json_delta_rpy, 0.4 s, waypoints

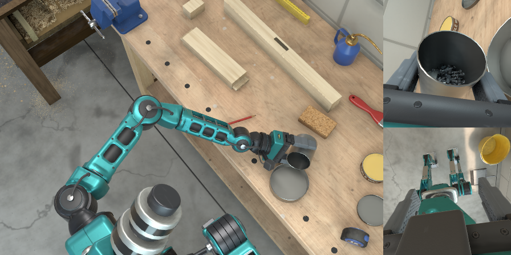R 269 -92 324, 0 0 -100, 0 -100 0, 94. L 663 2 94, 68 -67 -31, -42 -1 -91, 75. Camera 172 -197 1364, 20 35 -92, 79 -61 -6

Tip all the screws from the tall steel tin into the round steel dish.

{"right": {"position": {"x": -0.2, "y": 0.0, "z": 0.0}}, "left": {"position": {"x": -9.5, "y": -11.2, "z": 5.3}, "rotation": {"roll": 14.5, "pitch": -18.9, "yaw": -9.2}, "grip": 0.69}}
